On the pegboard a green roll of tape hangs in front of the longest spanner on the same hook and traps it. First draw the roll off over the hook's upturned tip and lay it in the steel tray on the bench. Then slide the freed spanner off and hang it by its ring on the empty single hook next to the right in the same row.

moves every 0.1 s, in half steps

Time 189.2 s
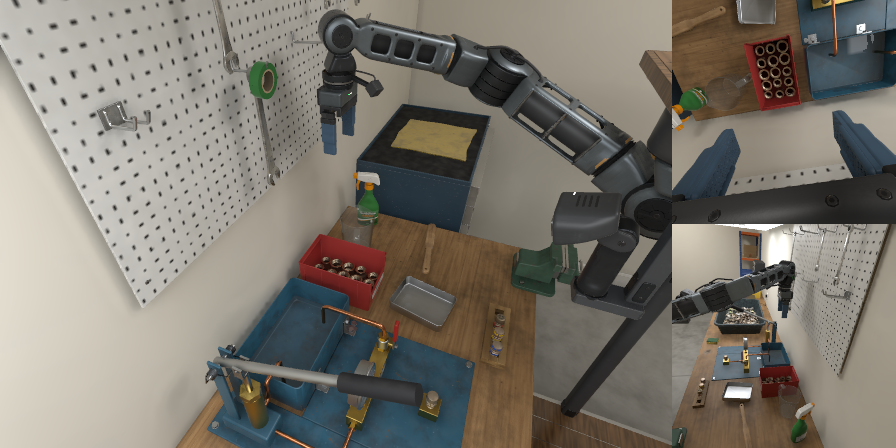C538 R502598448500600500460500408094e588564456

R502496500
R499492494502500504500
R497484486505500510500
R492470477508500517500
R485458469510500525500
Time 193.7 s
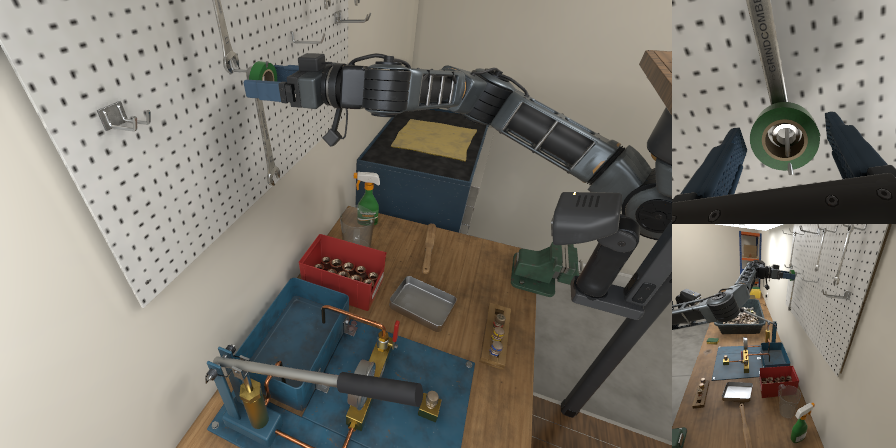C538 R467553420409505540459500409080e583575456

hold
hold
R502494500
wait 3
R504496500500500500460
R504496500500500500460
R504496500500500500460
hold
hold
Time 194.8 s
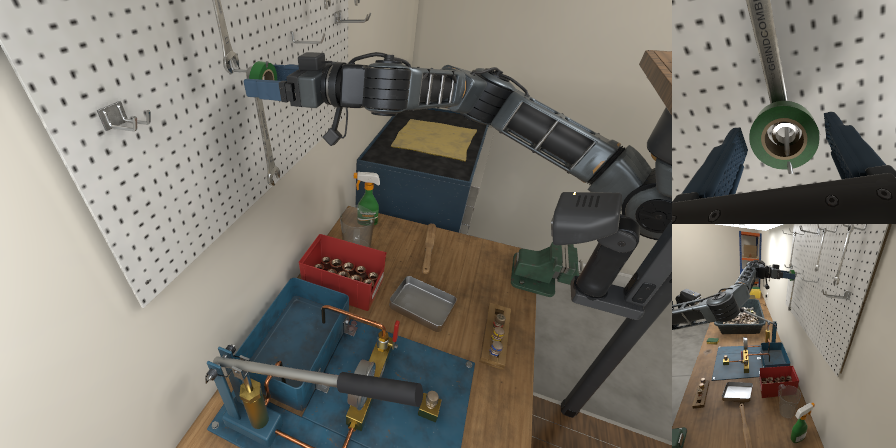C538 R467553420409505540459500409074e583575456

R502496498500500502460
R502496498500500502460
R504496500500500500490
R500498502496510502490e488494483
R493502507486530505490
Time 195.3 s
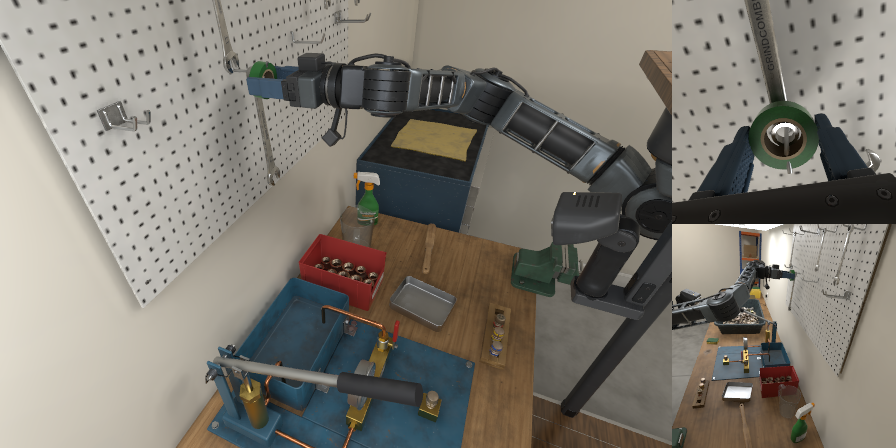C538 R467552420410504543457499410060e582574455

R491504507481544508500
R491504509479548508500e446496414
R491504509478548506500e450494408
R493504511478550506500e453496402
R493504509488528503500
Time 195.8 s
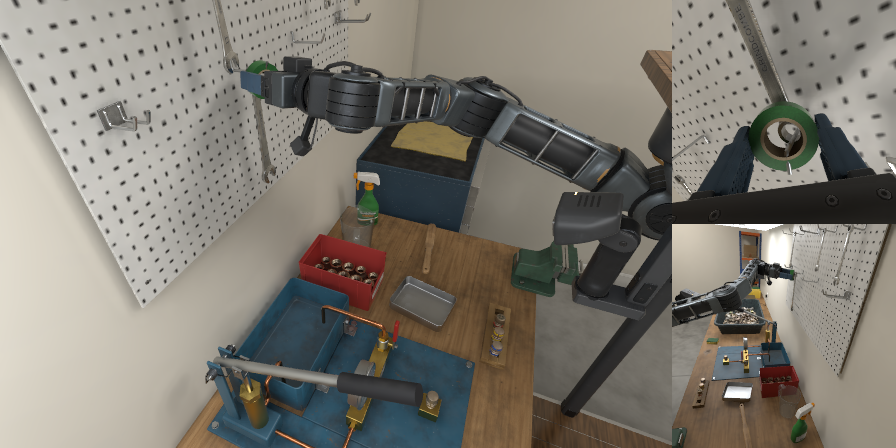C538 R467553421435509576424478438061e570573433

R491504509504488496500
R489504511515460489500
R487504507519450488500
R486504505521450488500e547506582
R486504505521450488500e551504578
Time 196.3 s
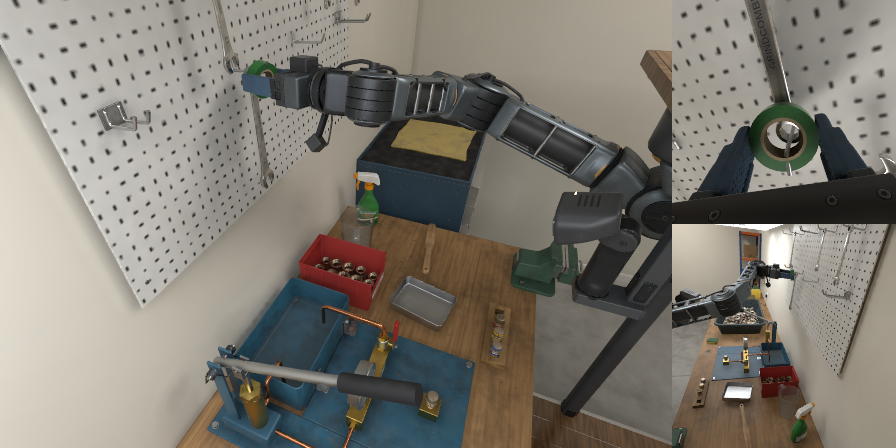C538 R466552421417505555444492417061e577574448

R486504503521450488500e551506572
R486504501519452490500e548508562
R486506501519452490500e547504554
R488506499519450488500e544502546
R488504501509472493500
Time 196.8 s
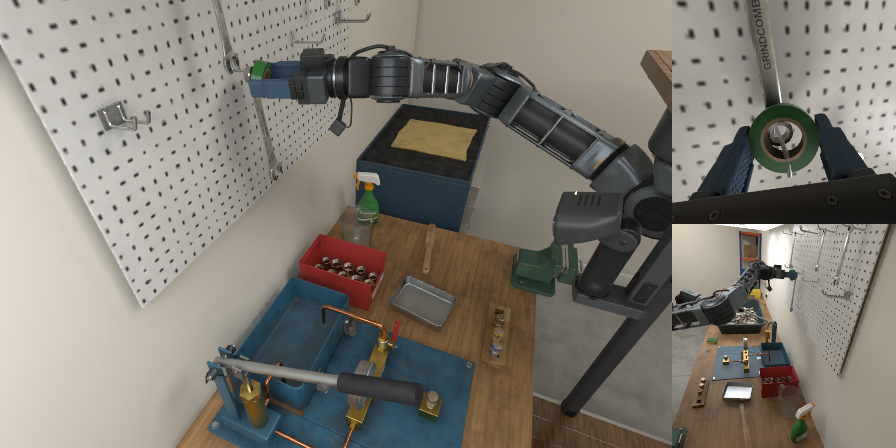C538 R466552420401506514487514402061e592574465

R488504505492512501500
R489504507480540506500
R489504507478548506500e447500442
R489502509478548506500e446494435
R491502511478548506500e445496429
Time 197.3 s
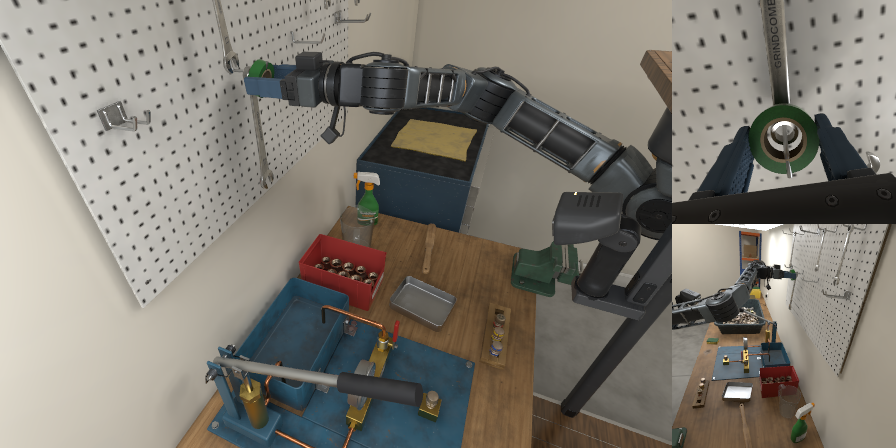C538 R466552421409504541459500409060e583575456

R491502513477550508500e447496422
R493502513477550508500e448496416
R493502513479548508500e452496412
R495502514479548508500
R493502511488526503500
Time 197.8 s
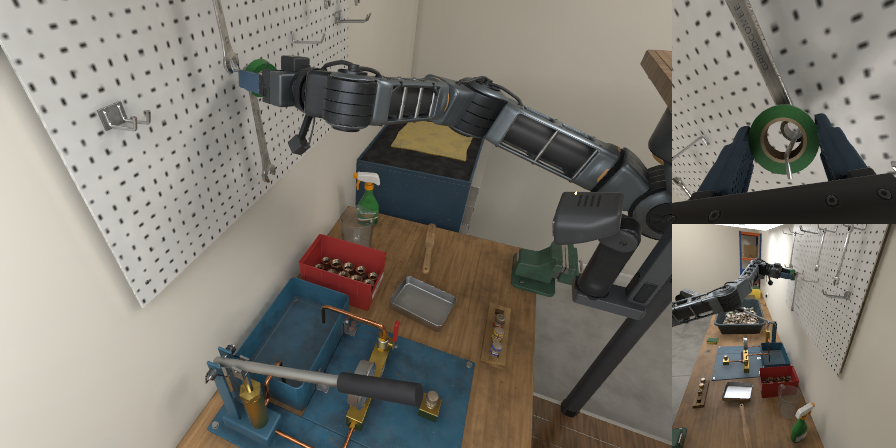C538 R466552422435509576425478438060e570573434

R491502509504488496500
R487500509515460491500
R487500509521452488500e542508585
R484502503521450488500e545502578
R486502503519450488500
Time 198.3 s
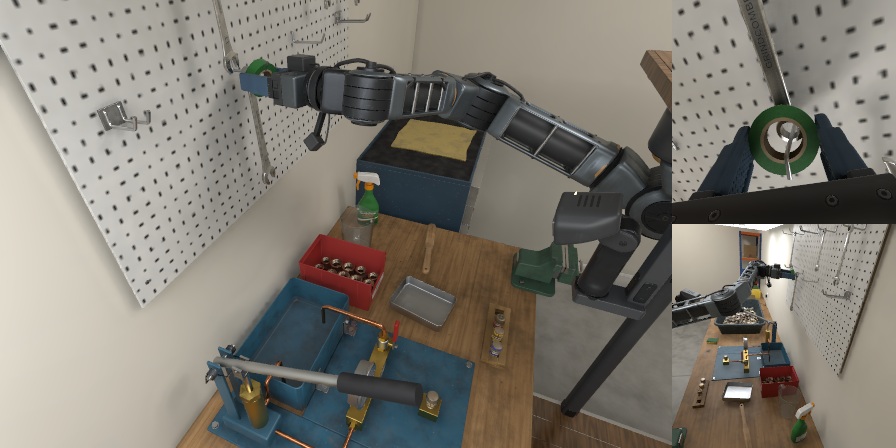C538 R465552422417505555445492417061e577574448

R486502501519450488500
R486502499519452490500e546508560
R486502499519452490500e545502552
R486504497519450490500e542500544
R488502501509474493500
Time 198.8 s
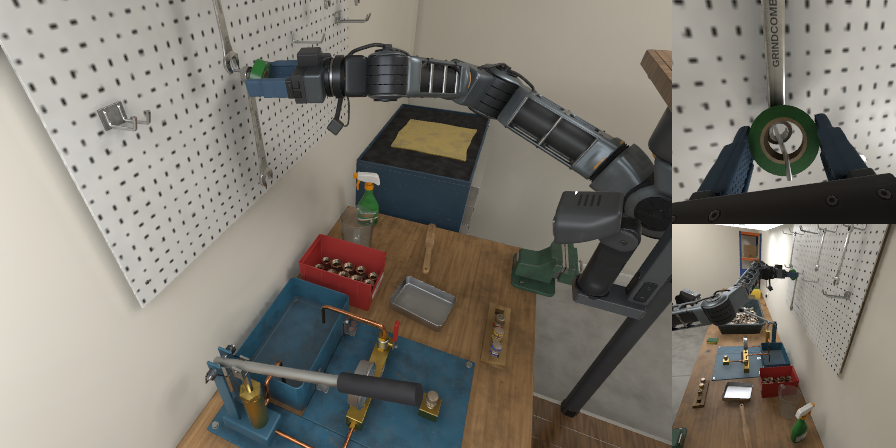C538 R464552420401506514487514402061e591575464

R489502507492512501500
R489502509480538506500
R489502509478548506500
R491502513476550506500e446492433
R491502513477550508500
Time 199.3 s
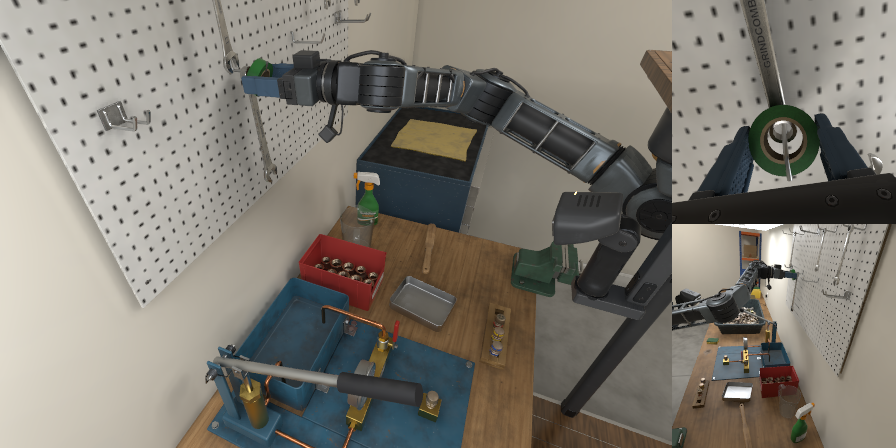C538 R464552421409504541459500409060e582575455

R493502515477550508500
R493502515476548506500
R495502514478548506500
R495502516478548506500e455492406
Re477494446
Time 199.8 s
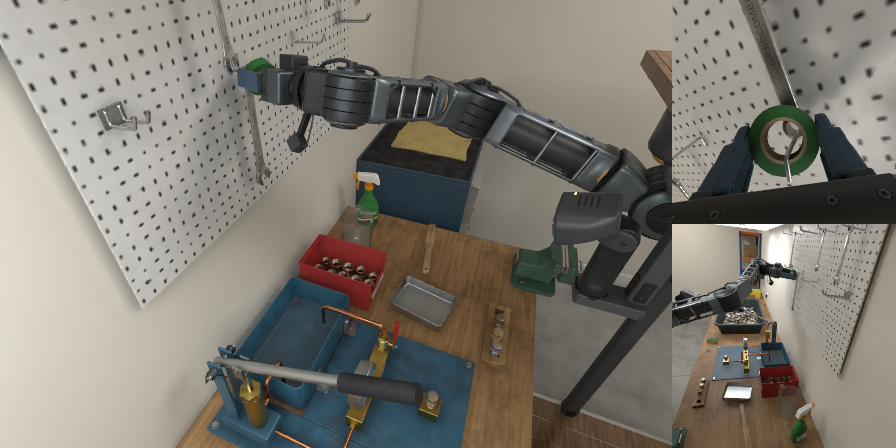C538 R465552423435510575425479438061e570574433

R491500509504488496500
R487500507515462491500
R487500507519452488500e541504583
R484500503519450486500e547500580
R484500501519450486500
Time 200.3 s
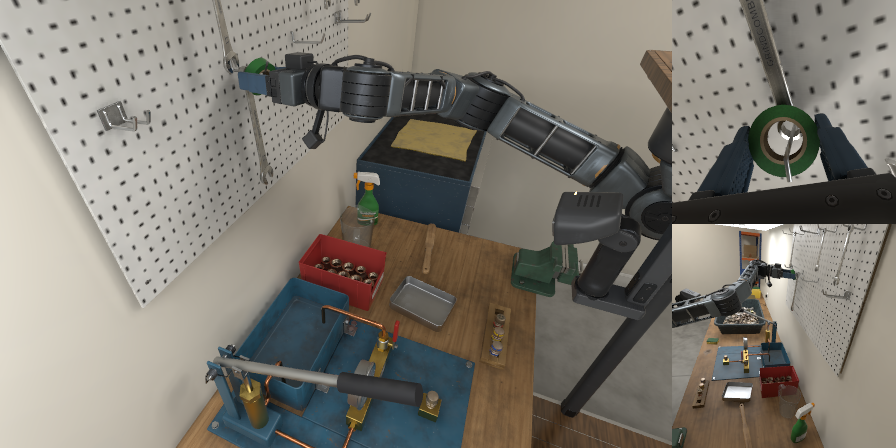C538 R464552422417507555444492417061e577574448

R486502499519450488500
R486502497519452488500
R486502497519452488500e540504549
R486504495519452488500e542494542
R488502497515462491500
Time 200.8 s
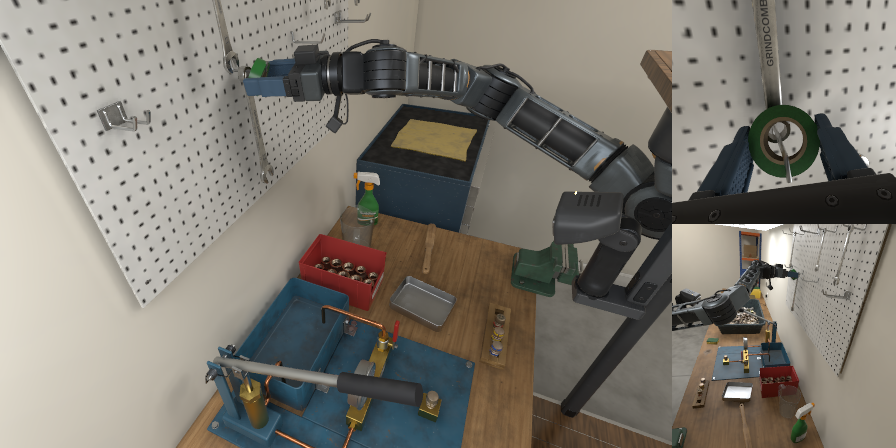C538 R464552420401509515486514402061e589575463

R490502501506480495500
hold
R490502503
hold
hold
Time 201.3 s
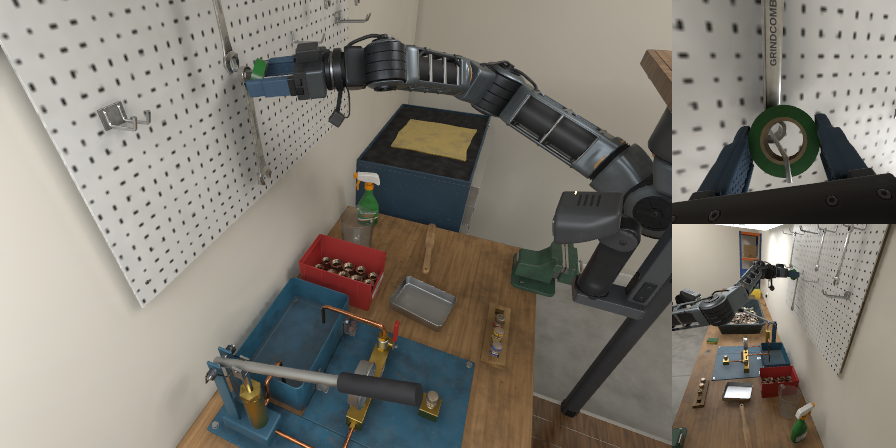C538 R463552420401510506495517402060e592574465

hold
R490502505
hold
hold
hold
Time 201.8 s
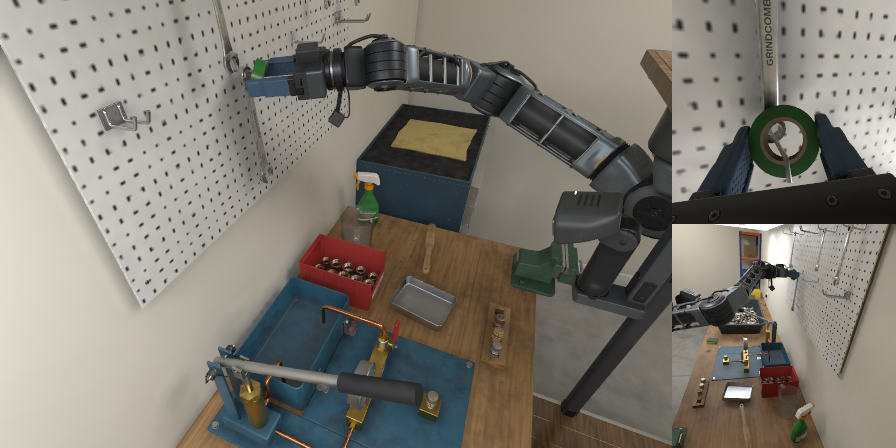C538 R463552420401510506495517402060e592574465

R489506509490522501500
R489508513480542504500
R489510513476548504500e451500446
R489510513476548502500e452492440
R491510515476550502500e450494432
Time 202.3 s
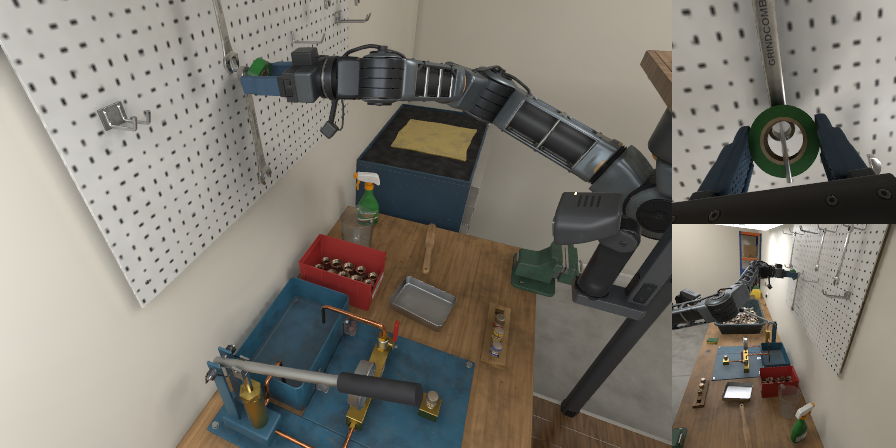C538 R464552421407507536464502407060e583574456

R491510515476550504500e447496426
R493510515474550504500e449498420
R493510515474548504500e453500418
R495510514476548504500e456496412
R495510514478546504500
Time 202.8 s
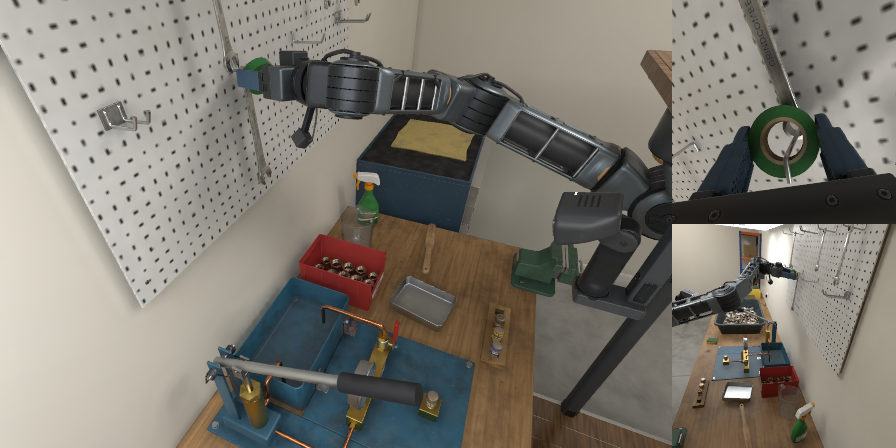C538 R465552423431514572427481434060e571572436

R495510512484528503500
R496506502
hold
R502506502
hold
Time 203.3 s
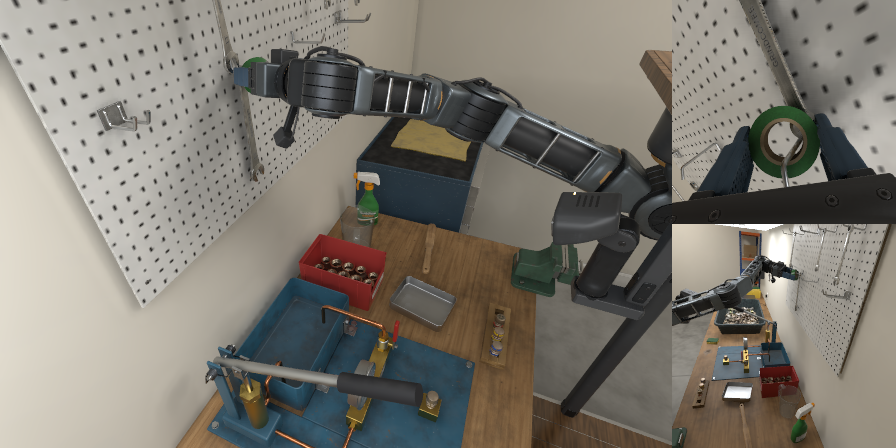C538 R464553425440517578420475445060e568572428

hold
R502506500
hold
hold
hold
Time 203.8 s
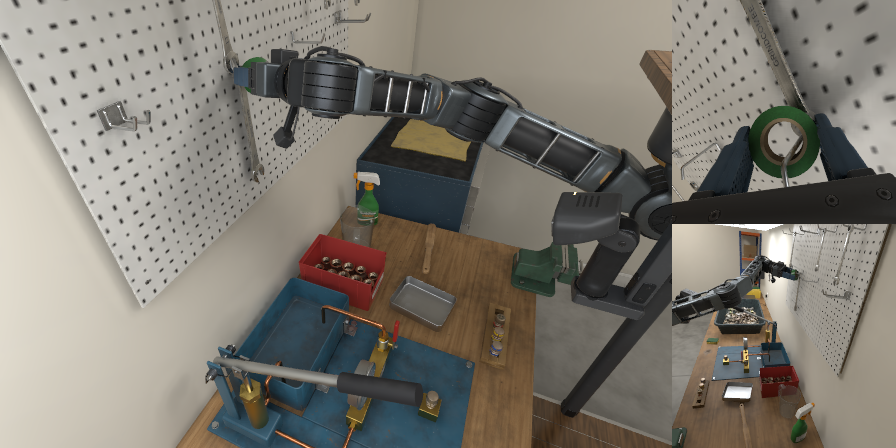C538 R464553425440517578420475445060e568572428

hold
hold
hold
hold
hold
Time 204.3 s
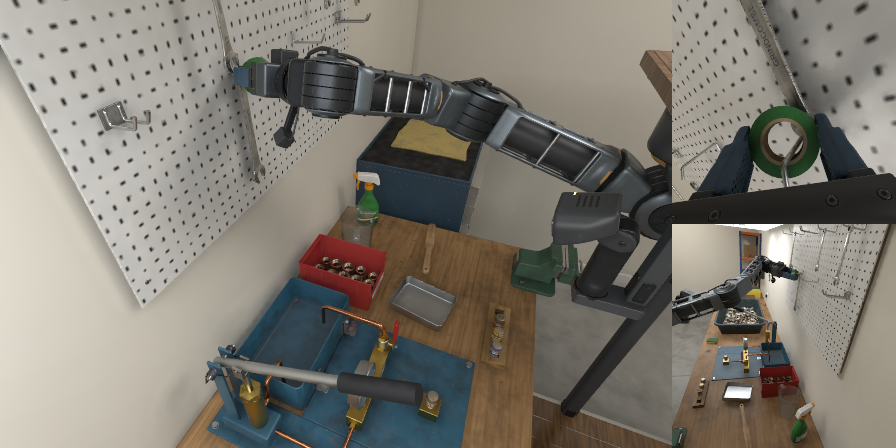C538 R464553425440517578420475445060e568572428

hold
hold
hold
hold
hold
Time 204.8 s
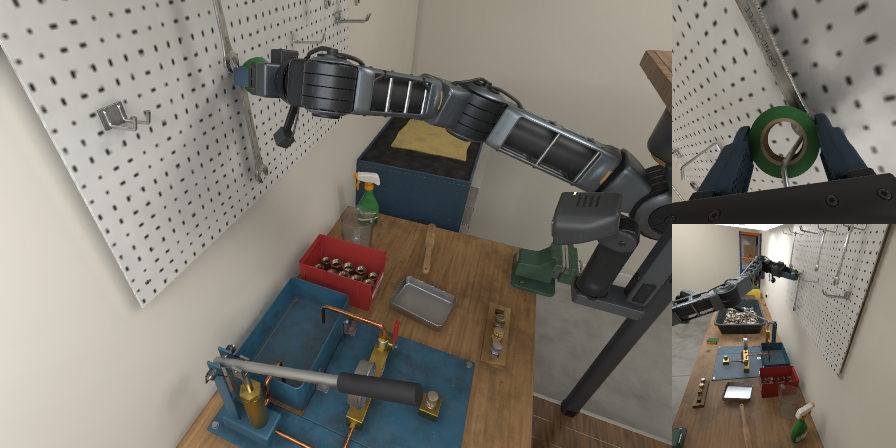C538 R464553425440517578420475445060e568572428

hold
hold
hold
R502502500499494494500
R502500498499486488500
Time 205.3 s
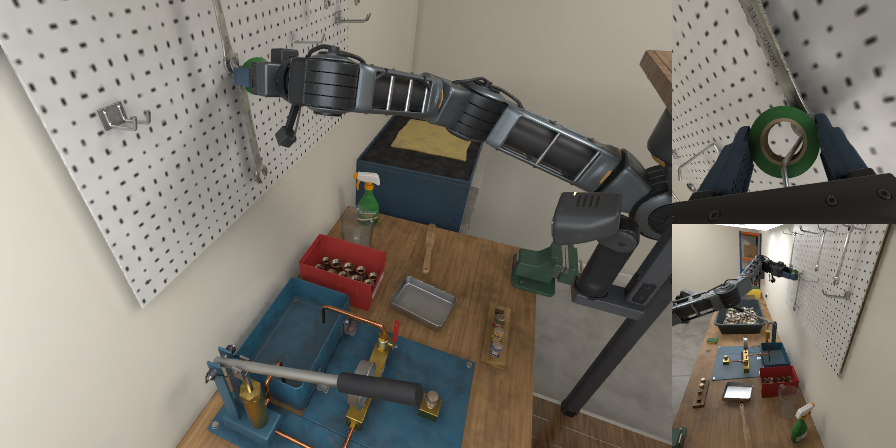C538 R464553424438519576421477442060e568572429

R504496496501476484500
R504490496500470482500
R504486496500468482500
R505484493500468480500
R505486493500468480500e521486530
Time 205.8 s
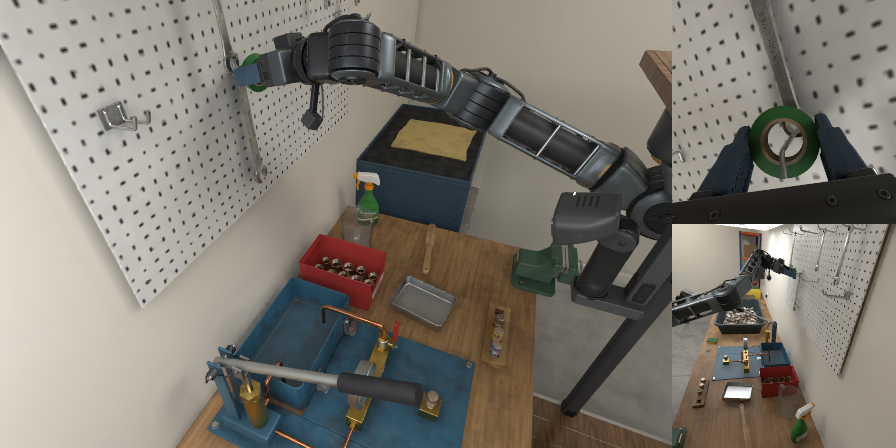C538 R464551423424531557437490423060e573571438

R505486493500468480500
R507486493500468480500
R511486491500470478500
R525486488496478476500
R544488480490486473500
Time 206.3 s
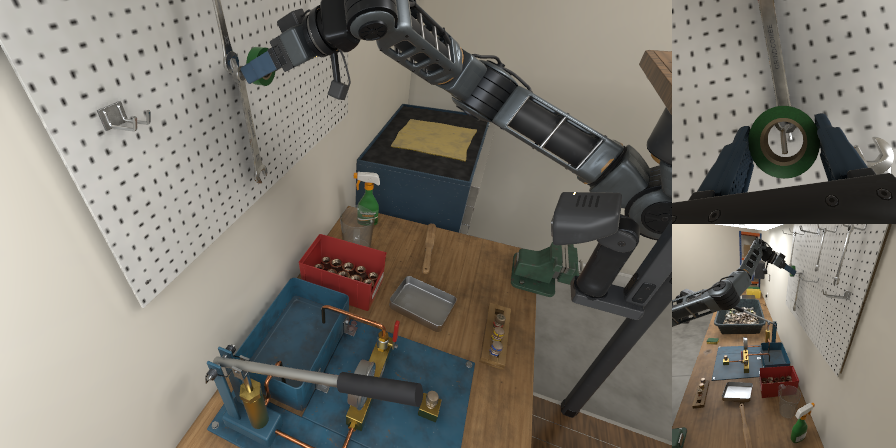C538 R468548420420549536458499409060e577567443

R566492472487494471500
R579498467487498471500e512474499
R592514470490500475500e518486517
R597536479490500477500e517508533
R588564496492502481500e516534549
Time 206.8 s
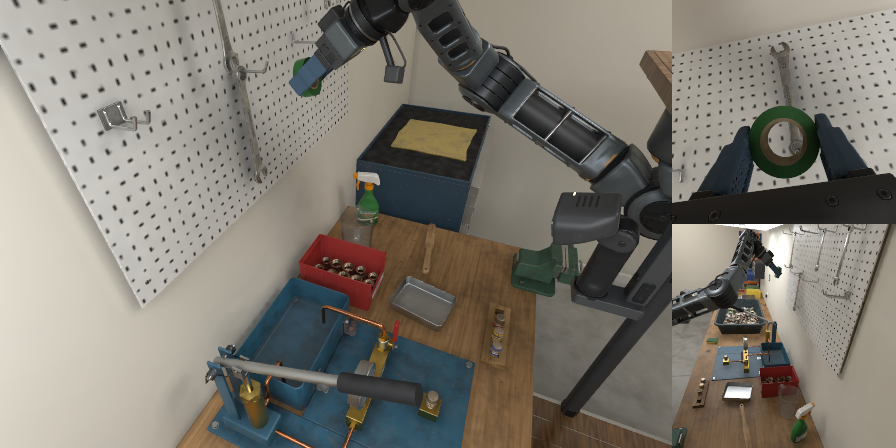C538 R490554413433569528461499408060e581564447

R577580509492502483500e519544557
R572590516493502485500e534534565
R568590518493502485500e548516564
R570590518495502484500e552514562
R570592516493500487500e551518558
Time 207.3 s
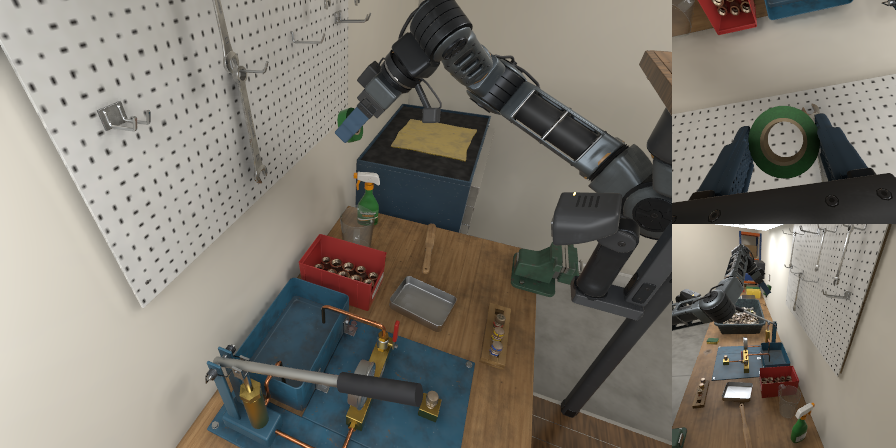C538 R508578417443579525460500409060e591571463

R570592516493500487500e551520556
R570592518493500485500e547528550
R568588516495500484500e550518546
R568590516495502484500e550520542
R570588516493502487500e544538540
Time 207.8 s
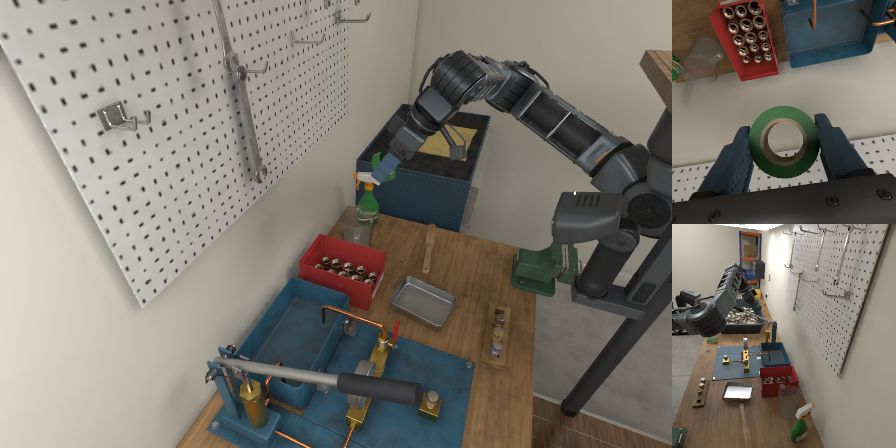C538 R526603422454586520459500409060e605577476

R568588514493500487500e538554539
R570588514495500484500e537558537
R570588514495500484500e541556534
R568586514493500487500e543558530
R568586514493500487500e545562528
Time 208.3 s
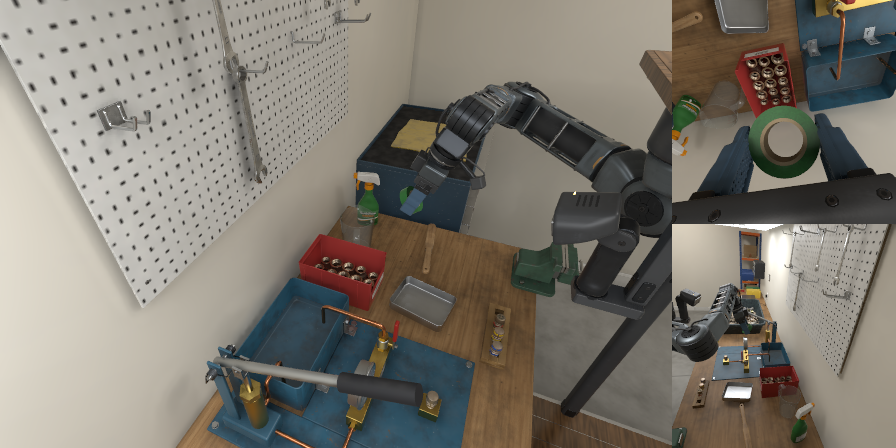C538 R544628426465593515459499409060e616592486

R568590514495500486500e546562526
R564588514495500486500e548556522
R559590513495500484500
R555594511495500484500
R551594510495500486500
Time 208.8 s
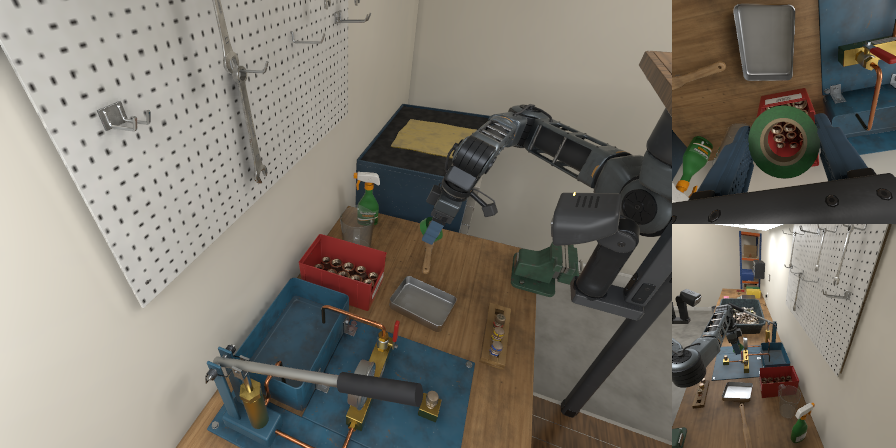C538 R560654429478597510459500409060e629609491

R549600508493498487500e545564506
R543600506493500487500
R539602507495500484500
R532602503495500484500
R526602502495500486500e523556492
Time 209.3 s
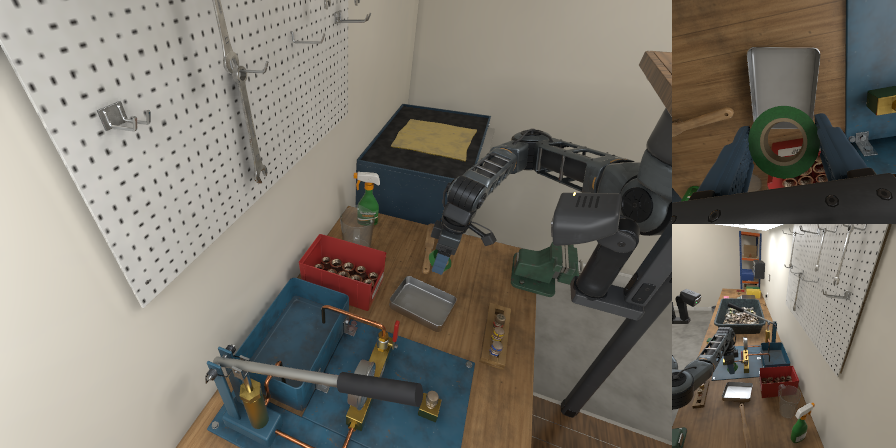C538 R570683431491600504459500409060e639627492

R518596502495500488500e517548490
R512588499495500488500e509544489
R508566497495500492500
R504542498498500496500
R504518500
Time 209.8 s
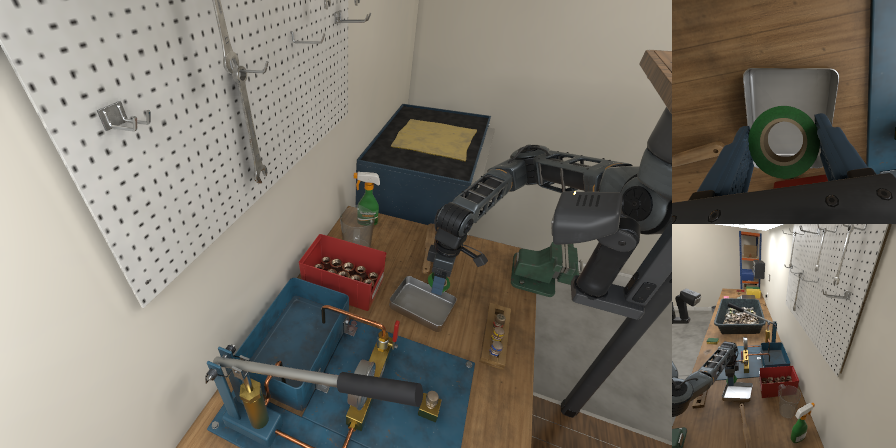C538 R572702432499600500460499409060e642638489

R502502500500500498500
hold
hold
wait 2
R500496498
hold
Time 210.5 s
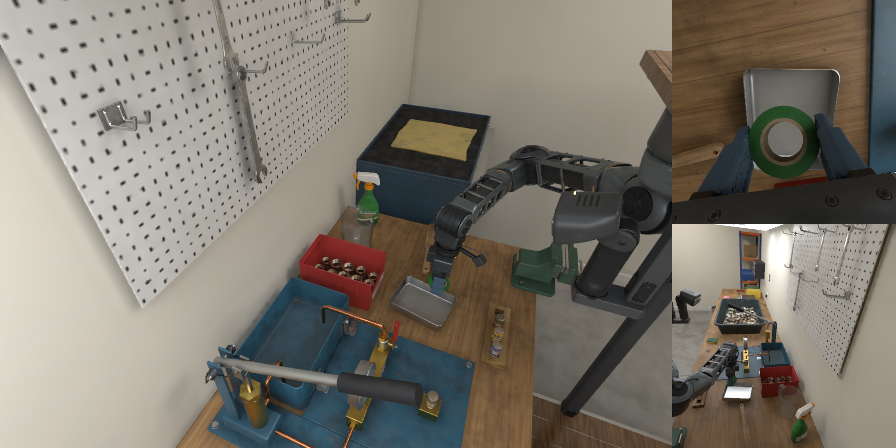C538 R572702432500600500460500409060e642638489

R500498498
hold
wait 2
R496510500500500500508
R488528503
R480550506
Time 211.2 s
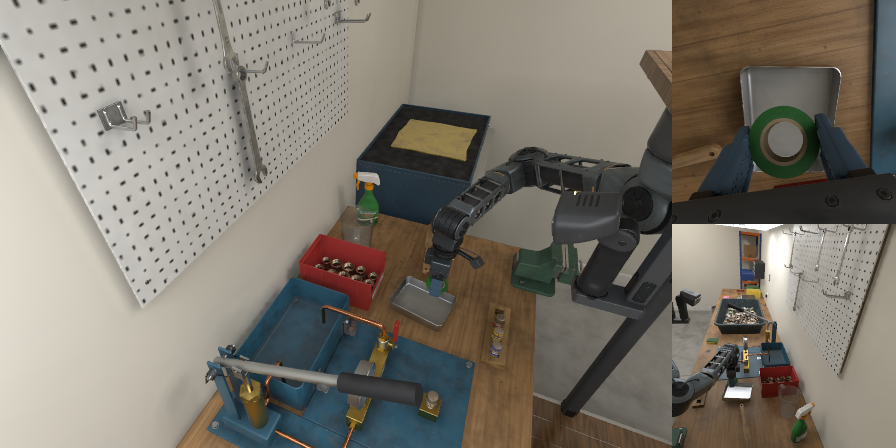C538 R570705432500600500459500409060e641640488

R474566506
R480572506e489530485
R488570503e493528487
R492554503
R494538501
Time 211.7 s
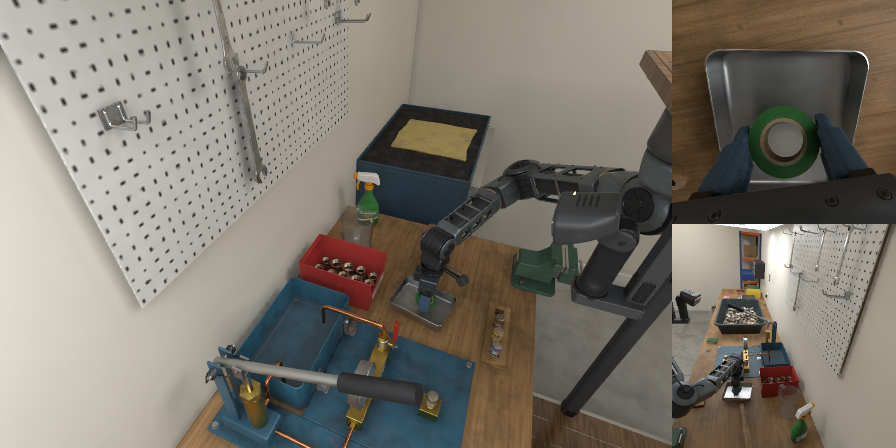C538 R565724434500600500460500409061e638648484

R494524501
R492516503
R496508502500500502508
hold
hold
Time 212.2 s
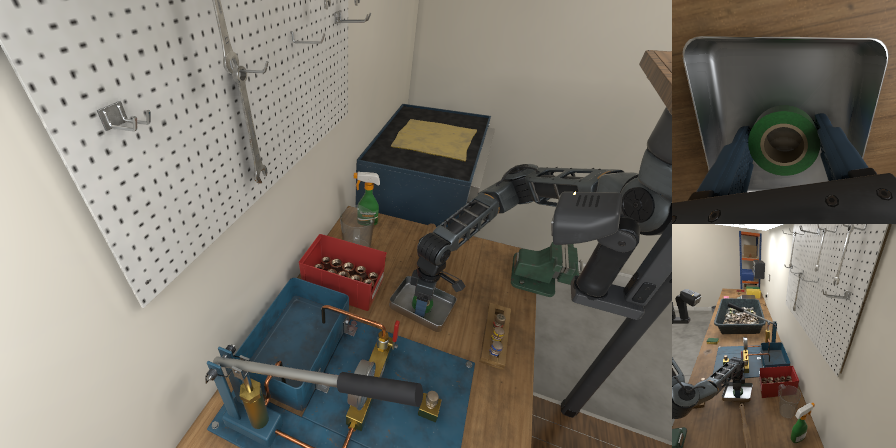C538 R564728434499600500460499409061e638650483

hold
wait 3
R502496498500500500513
hold
hold
R500498500
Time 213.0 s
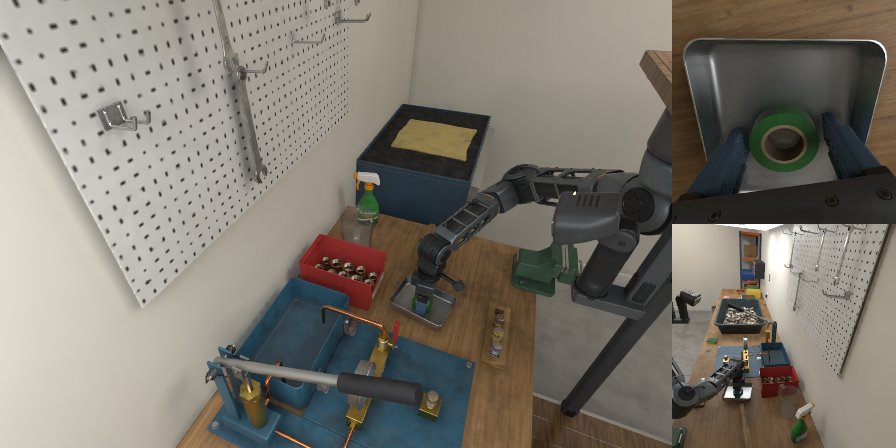C538 R564728434499600500459499409074e638650483

R500488500
R502470500
R502444500
R500420498e491458517
R498402498
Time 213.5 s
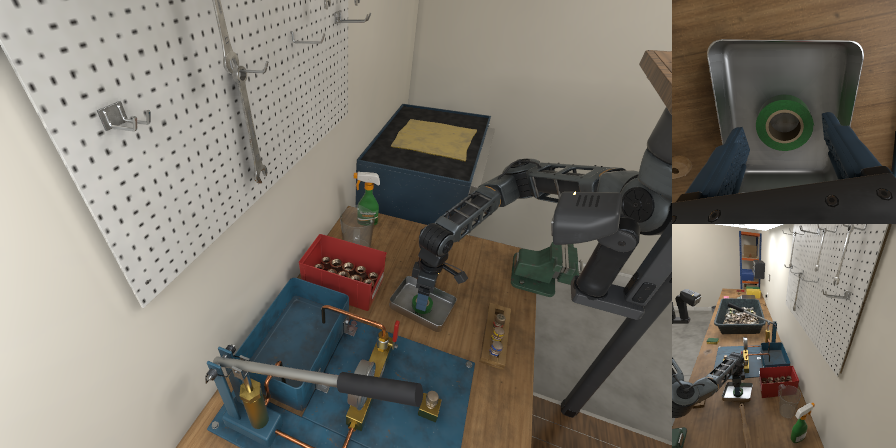C538 R564717434499600500459499409074e638645485

R494394499502500502500
R488390497503500506500
R477392494505500510500e479446514
R467394491507500515500e471444511
R457396490508500519500e466448505
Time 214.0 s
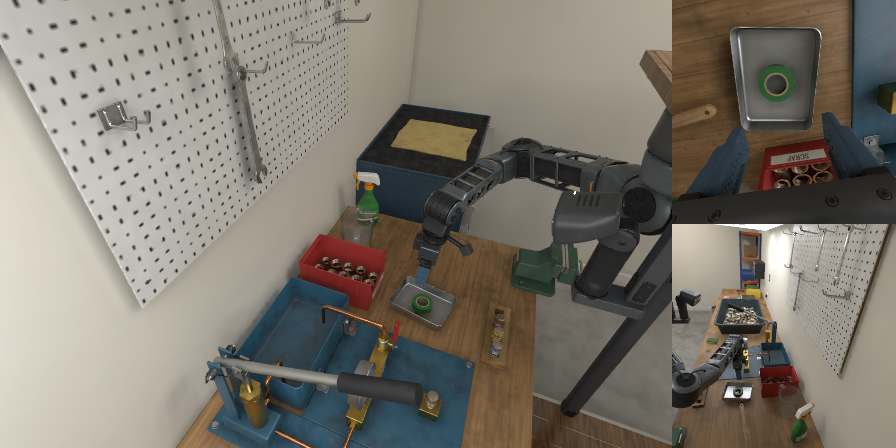C538 R559689433492600504460500409074e633631489

R449398488510500521500e462450501
R441404489510500525500e457450496
R437406488512500527500
R436406486512500527500
R434404486512500527500
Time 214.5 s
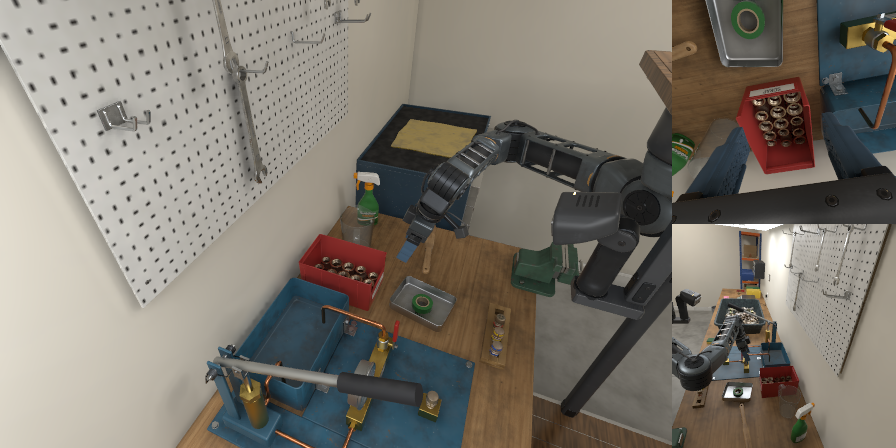C538 R543663430470594513460500409074e621617488

R434404486513500529500e459446490
R436404486511500529500
R438402485511500529500
R436402486513500529500
R436402486513500529500e462446477
